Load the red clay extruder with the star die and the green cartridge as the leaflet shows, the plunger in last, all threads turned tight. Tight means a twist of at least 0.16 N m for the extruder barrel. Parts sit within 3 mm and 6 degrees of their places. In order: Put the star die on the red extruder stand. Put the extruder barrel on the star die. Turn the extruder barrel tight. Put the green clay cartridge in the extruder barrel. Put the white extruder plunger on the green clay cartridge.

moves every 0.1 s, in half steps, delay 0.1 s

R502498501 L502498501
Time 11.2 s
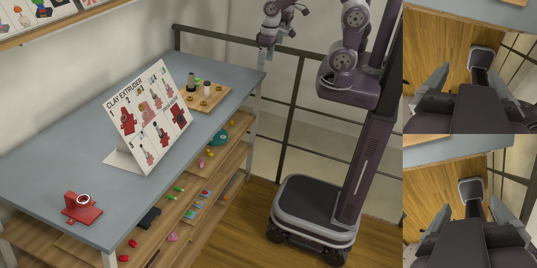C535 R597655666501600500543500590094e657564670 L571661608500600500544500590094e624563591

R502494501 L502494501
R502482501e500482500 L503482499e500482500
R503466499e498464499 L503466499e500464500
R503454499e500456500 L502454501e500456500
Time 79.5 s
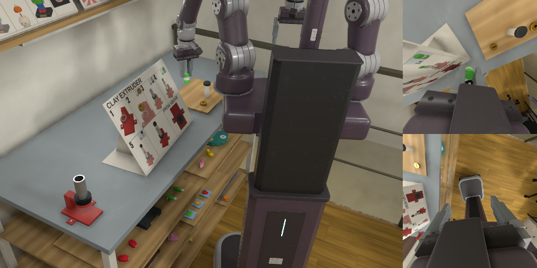C535 R587634597500600499600500496094e615542544 L488676607500600502589499545023e508563569

L466474399496472498500
L463480400497468501500
L461482402497466501500
L460486403496466500500
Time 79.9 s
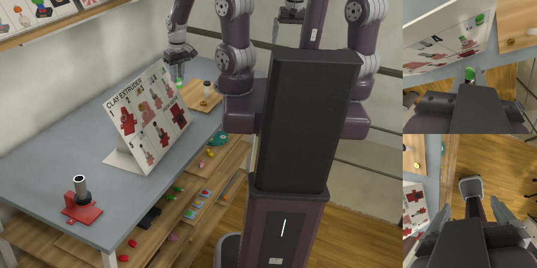C535 R587634597500600499600500496094e615542544 L480672585501600502576499565023e505557556

L459490405497464501500
L459492412497462501500
L460492414497462501500
L462492415497464501500
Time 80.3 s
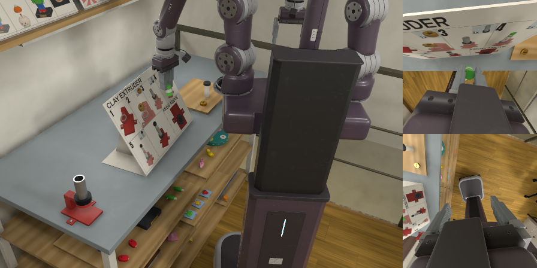C535 R587634597500600499600500496094e615542544 L471670565501600501555498583023e502554545

L463494417497464501500
L461494417497462501500
L463494417497464501500
L461496417497464501500
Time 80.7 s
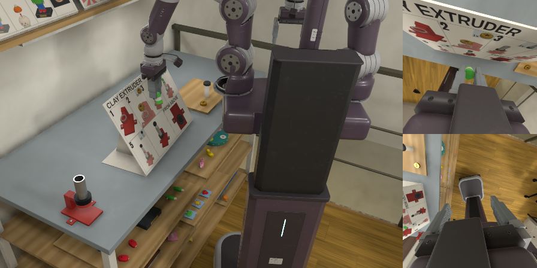C535 R587634596500600499600500496094e615542544 L462669547501600502530498595023e499554536

L460496414497462501500
L457498411497462501500
L454500407497464501500
L454500403498466499500
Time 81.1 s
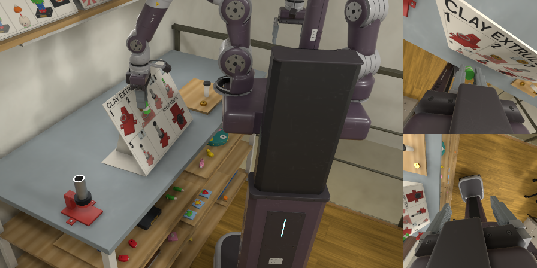C535 R587634596500600499600500496094e615542544 L453669528500600502502498600023e494556527

L454502403497466501500
L452504402497468503500
L452506402497470503500
L449508403494474508500
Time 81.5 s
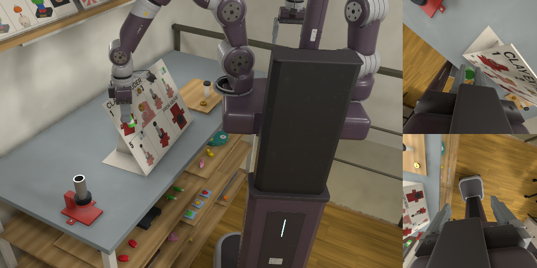C535 R587634596500600499600500496094e615542544 L443670507500600501478499598023e487560517

L447508402494476515500
L447508402493478517500
L445510402491480516500
L446512404491482518500
